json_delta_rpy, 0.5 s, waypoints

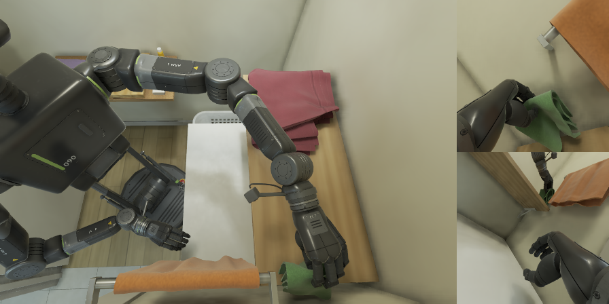R 403 -45 91, 76 19 -62, 60 15 79, 35, tips 15 22 124, 21 71 125, 4 72 125, -13 73 122, -28 74 109. L 731 81 485, 53 -45 -72, -54 47 -70, 5, tips 15 -43 122, 22 -63 126, 4 -63 126, -12 -58 122, -28 -59 109. Base. Camera 538 25 987, -20 33 -92, 83 56 3

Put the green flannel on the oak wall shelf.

{"right": {"position": {"x": -0.1, "y": 0.2, "z": 0.0}, "thumb": {"thumb_x": 0.1, "thumb_y": -0.2, "thumb_z": 0.0}, "index": {"index_x": 0.0, "index_y": -0.1, "index_z": 0.0}, "middle": {"middle_x": 0.0, "middle_y": 0.1, "middle_z": 0.0}, "ring": {"ring_x": 0.0, "ring_y": 0.1, "ring_z": 0.0}, "little": {"little_x": 0.0, "little_y": 0.2, "little_z": 0.0}}, "left": {"position": {"x": -38.6, "y": 44.0, "z": -46.7}, "rotation": {"roll": 3.3, "pitch": 1.4, "yaw": -1.8}, "grip": 0.00, "thumb": {"thumb_x": 3.4, "thumb_y": -18.6, "thumb_z": -8.9}, "index": {"index_x": -1.3, "index_y": 15.7, "index_z": -5.7}, "middle": {"middle_x": 0.4, "middle_y": 8.4, "middle_z": -3.4}, "ring": {"ring_x": -0.6, "ring_y": 0.9, "ring_z": -1.0}, "little": {"little_x": 0.1, "little_y": 0.0, "little_z": 0.0}}, "base": {"forward": -0.1, "left": 0.0, "turn_left": 0.0}}
